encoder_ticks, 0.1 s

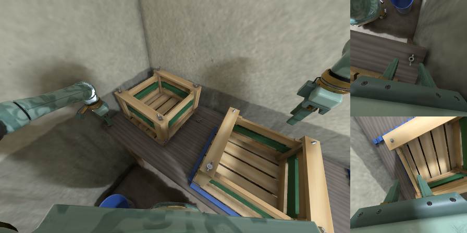R joints 81 74 -61 114 -137 132 121, 406 -380 1082, 0 0 -100, -76 65 0, 44. L joints 74 54 -86 73 107 -87 15, 519 411 858, 0 0 -100, 50 87 0, 52. Torso joints 351. Base. Camera 138 4 1383, 64 3 -77, 5 -100 0
2971,2886,1354,3343,491,3555,3429,44,2894,2661,1066,2877,3268,1061,2220,52,351,0,0,2048

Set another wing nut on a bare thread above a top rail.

2971,2885,1353,3342,491,3554,3427,44,2891,2659,1067,2871,3262,1068,2215,52,351,0,0,2048
